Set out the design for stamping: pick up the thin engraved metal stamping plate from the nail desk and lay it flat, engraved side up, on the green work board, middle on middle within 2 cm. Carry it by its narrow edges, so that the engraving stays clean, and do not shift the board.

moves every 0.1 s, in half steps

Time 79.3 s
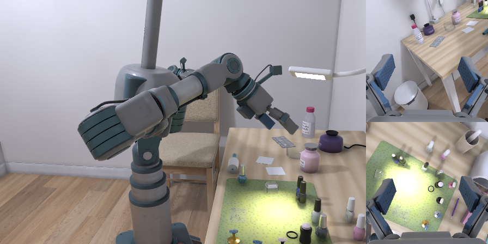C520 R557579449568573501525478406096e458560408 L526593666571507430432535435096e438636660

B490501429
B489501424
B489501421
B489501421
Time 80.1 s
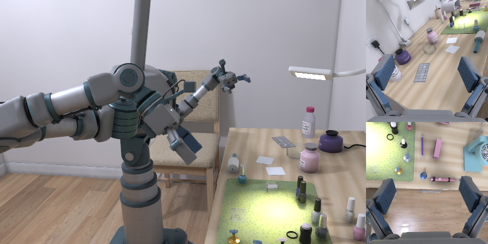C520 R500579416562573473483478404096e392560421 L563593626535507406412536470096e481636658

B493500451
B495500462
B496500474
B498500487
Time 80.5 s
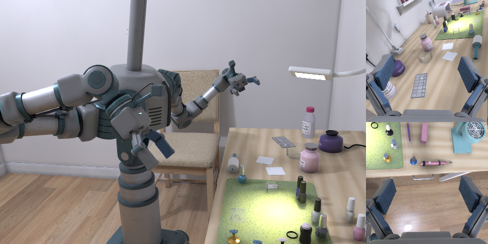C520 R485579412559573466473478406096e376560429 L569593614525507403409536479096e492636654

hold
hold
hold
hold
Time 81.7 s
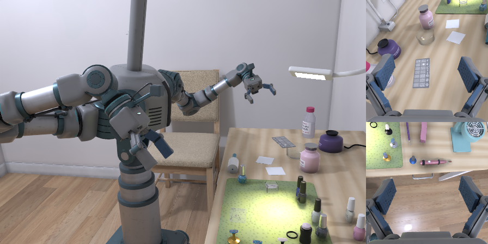C520 R485578412559573466473478406096e375560429 L585602604524540411404525486096e502622662

L544528471534494518500
L542530472534494518500
L540530471533494516500
L538528477531494515500e548416509
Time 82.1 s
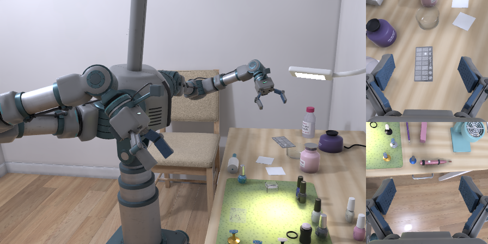C520 R484578412559573466473478406096e375560429 L594610598519563425402516488096e512604667

L534526481529494514500e553446492
L535530484529492514500e560492470
L537536478531492515500e570522451
L541542474531494515500
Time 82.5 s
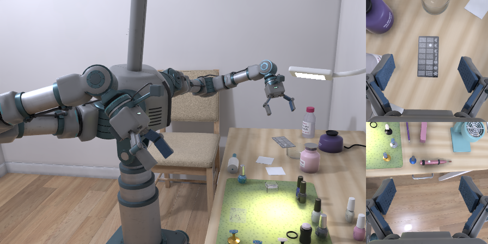C520 R485578412559573466473478406096e375560429 L602618594514579441401507486096e525599662

L541546474531496515500
L534544475527496513500
L525534480520496510500
L516522487513498505500
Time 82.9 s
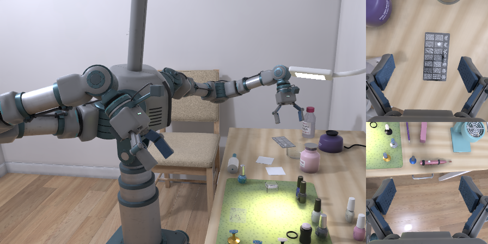C520 R485579412559573466473478406096e375560429 L609627589507589455401500485096e538604649

hold
L498500499
hold
hold
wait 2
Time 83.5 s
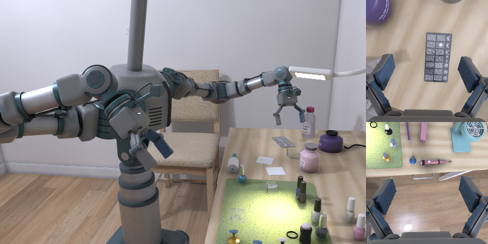C520 R484578412559573466473478406096e375560430 L610628589507590457401500485096e539604648

L497494501
hold
hold
hold
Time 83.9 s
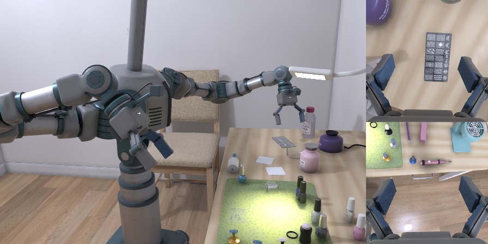C520 R484578412559573466473478406096e375560430 L610628589507590457401500485096e539604648

L487516499500500500489
L475536498500500500476
L470554499500502500500
L472562499500504500500
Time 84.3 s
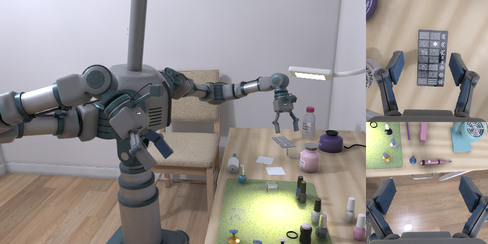C520 R484578412559573466473478406096e375560429 L605637588506590457401500486072e535606651

L480554501
L489538500
L496528500
L497522501
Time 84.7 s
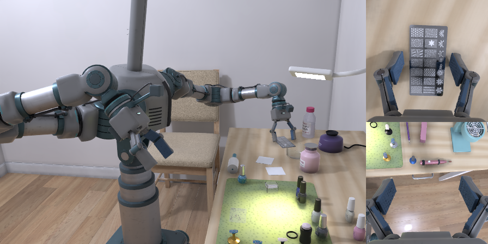C520 R484578412559573466473478406096e375560429 L603646588506590457401500486072e532609652

L497512501
hold
hold
hold
L497502501500500500490
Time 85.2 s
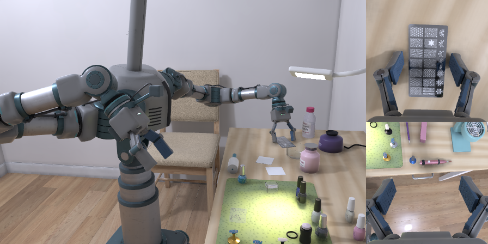C520 R484579412559573466473478406096e375560429 L603646588506590457401500486073e532610652

L497502501500500500490
L497502501500500500490
L500506500500500500489
hold
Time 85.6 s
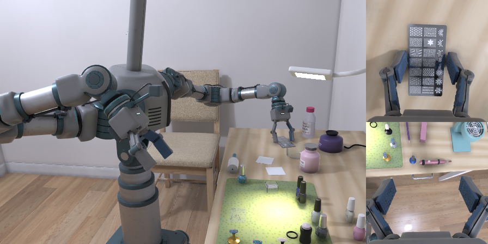C520 R484579412559573466473478406096e375560429 L603645588505590456401499486059e532609652

hold
hold
L500508500502500501497
hold
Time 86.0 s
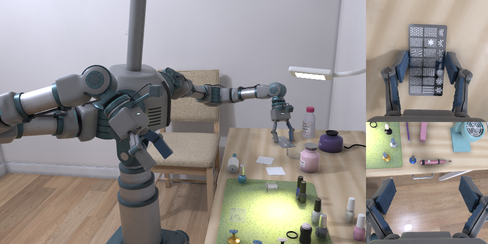C520 R484579412559573466473478406096e375560429 L603645588505590457401499486059e532609652

hold
L498494499
L498476499
L500448500
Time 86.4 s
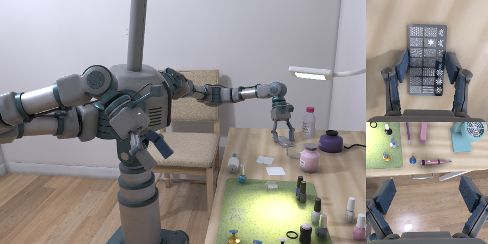C520 R485579412559573466473478406096e375560429 L603644588505590457401499486059e533609652

L497424501
L490406494
L480398481498502499500
L467410460500504500500
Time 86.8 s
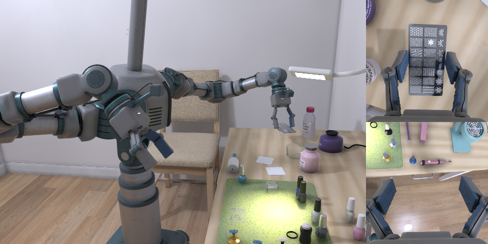C520 R485578412559573466473478406096e375560429 L601626586506590457401500487059e536604651

L451430441500506500500
L440456426500508500500
L434478419500508500500
L434494414500508500500
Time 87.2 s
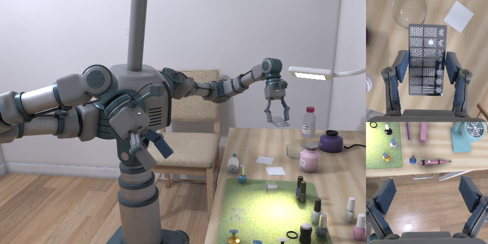C520 R484578412559573466473478406096e375560429 L590616571504590457400500491059e540604647

L433500410499508502500
L436502409497508501500
L440500410497508501500
L441500407499510502500
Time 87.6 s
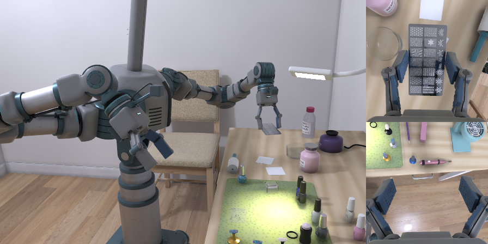C520 R484578412559573466473478406096e375560429 L576616552501590457400500497059e546608637

L446500406500510500500
L451502404498508499500e528540401
L454502406498508499500e510580359
L458502403497508501500e495584338
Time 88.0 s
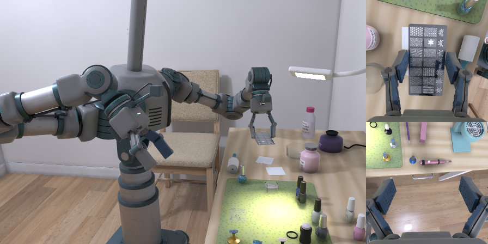C520 R484579412559573466473478406096e375560429 L566617531499590457400500504059e552618614

L465502401499508502500e490554355
L471500397500508500500e496520379
L474500396501508498500e501500399
L480500397498508499500e503486415
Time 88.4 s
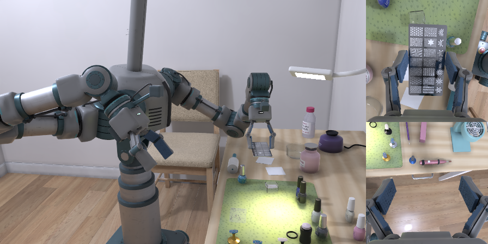C520 R484579412559573466473478406096e375560429 L559617509495590457400499510059e551625587

L485500394498508499500e505474424
L491500395498508499500e504468426
L496500394498506499500
L500500394498506499500
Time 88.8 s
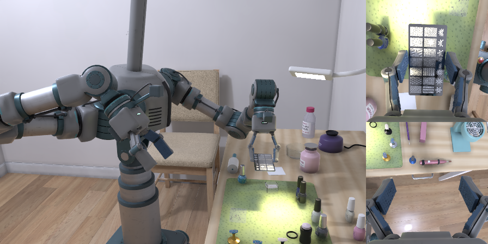C520 R484579412559573466473478406096e375560429 L557618485493590458401499516059e551619570

L502500395496506498500
L502500399496504498500
L506500407
L506498427
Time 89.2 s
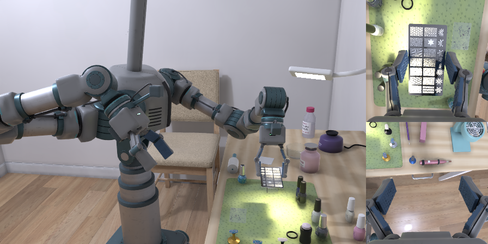C520 R484579412559573466473478406096e375560429 L558619463491590458402499519059e548611553

L505498450
L504496476496500498500
hold
L503496503498500499500
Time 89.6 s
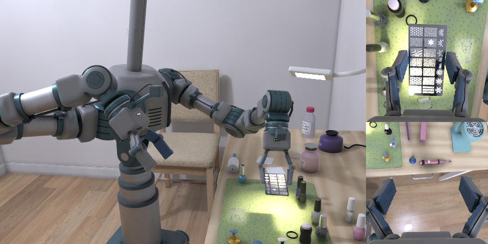C520 R484579412559573466473478406096e375560429 L558619456491590457402500519059e546608548

hold
hold
hold
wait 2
L500496506
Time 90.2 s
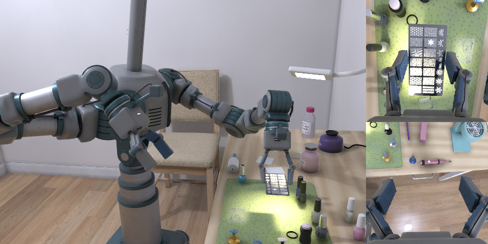C520 R484579412559573466473478406096e375560429 L558619456491590457402500519059e546608548

hold
hold
hold
L495516502
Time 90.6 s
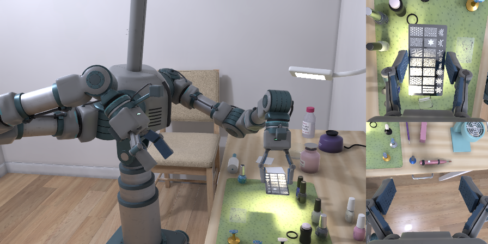C520 R484579412559573466473478406096e375560429 L559619456492590457402500519059e547608548

L492536503
L491558507e494530515
L491570507
L492570508
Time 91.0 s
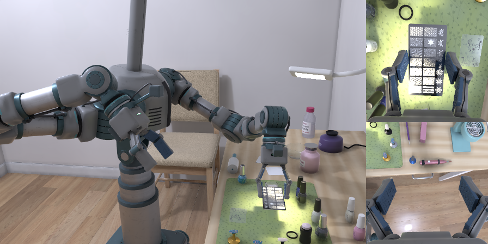C520 R484579412559573466473478406096e375560429 L557633457491590457402500519059e545614552

L494562504500500500500
L497544503
L498530504
L498522504
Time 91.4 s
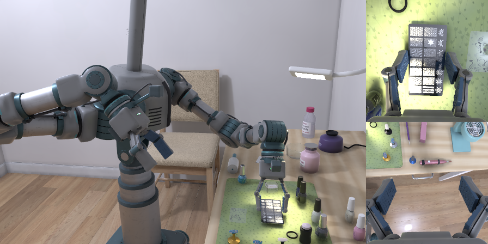C520 R484579412559573466473478406096e375560429 L556643457491590457402500519059e543620554

L499518502
L499508502
L498502504
hold
hold
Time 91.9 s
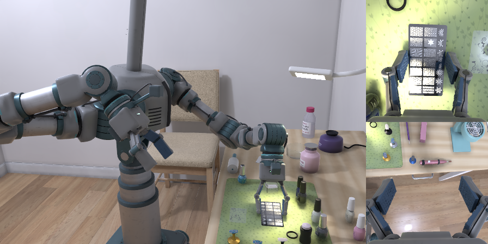C520 R484579412559573466473478406096e375559429 L556644457492590457402500519059e542621554

L498502504500500500515
hold
hold
hold
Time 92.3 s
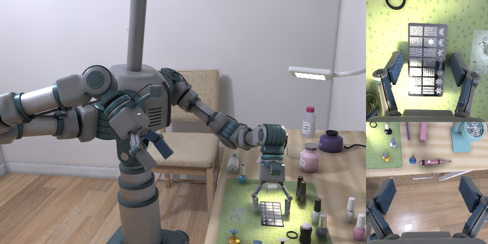C520 R484579412559573466473478406096e375560429 L556645457491590457402500519074e542622554

L499486502
L499468502
L499444502
L499422502498496499500
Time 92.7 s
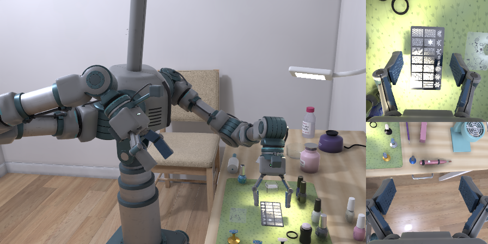C520 R484579412559573466473478406096e375560429 L556637457492590457402500519074e543619553

L495408507494492500510e518468494
L490404513488488502500
L483408530484484502517
L473418545482484501500e469542496
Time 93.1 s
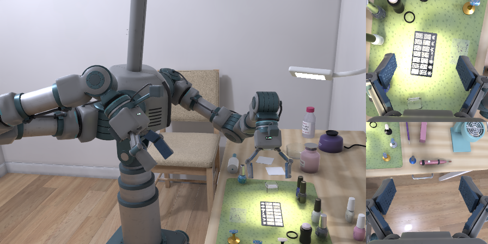C520 R484579412559573466473478406096e375560429 L554617461497585448400501509094e546616555

L465440559484484502505e434574477
L462462566486484503500e424576475
L467478560490488503500e437558485
L474488548495492502500e456536491
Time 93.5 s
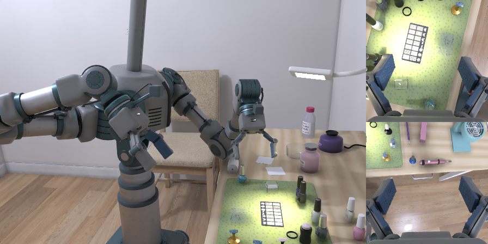C520 R484579412559573466473478406096e375560429 L547610474500579439400500499096e533630551

L483494530498496499500e474520496
L492498514500498500500
hold
hold
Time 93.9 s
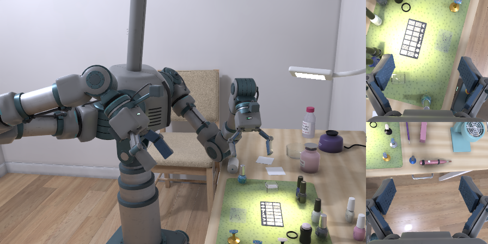C520 R484579412559573466473478406096e375560429 L545609476501579439400500497096e529633551

hold
hold
hold
hold
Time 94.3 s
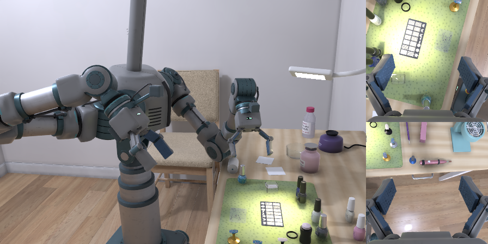C520 R484579412559573466473478406096e375560429 L545609476501579439400500498096e529633551

hold
hold
hold
hold
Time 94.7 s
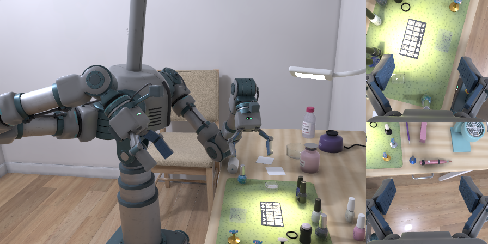C520 R484579412559573466473478406096e375560429 L545609476501579439400500498096e529633551

done
